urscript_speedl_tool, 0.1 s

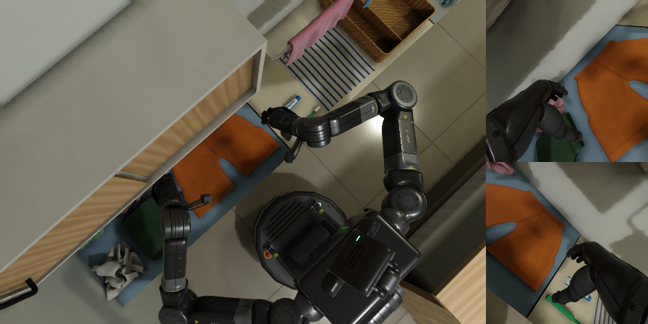R 117 1068 242, 0 100 0, -80 0 60, 86, tips 15 -3 125, 21 97 125, 4 100 125, -12 98 122, -28 98 106. L -213 1035 35, 0 100 -1, 51 -1 -86, 86, tips 15 3 125, 21 -97 125, 4 -99 125, -12 -98 122, -28 -98 106. Base. Camera 1179, 0 99 12, 100 0 0

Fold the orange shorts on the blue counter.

speedl(in_tool([0.016, -0.007, 0.026, -0.11, -0.03, -0.26]), a=5) # right
rq_move(47) # right
set_thumb([0.000, 0.019, -0.001]) # right
set_index([0.000, -0.025, -0.003]) # right
set_middle([0.000, -0.015, 0.000]) # right
set_ring([0.000, -0.015, 0.000]) # right
set_little([0.009, -0.020, 0.002]) # right
speedl(in_tool([0.105, -0.057, 0.084, 0.03, -0.09, 0.50]), a=5) # left
rq_move(49) # left
set_thumb([0.000, -0.019, -0.001]) # left
set_index([0.000, 0.024, -0.003]) # left
set_middle([0.000, 0.021, 0.000]) # left
set_ring([0.000, 0.015, 0.000]) # left
set_little([0.009, 0.020, 0.002]) # left
set_base([0.000, 0.000, 0.00])
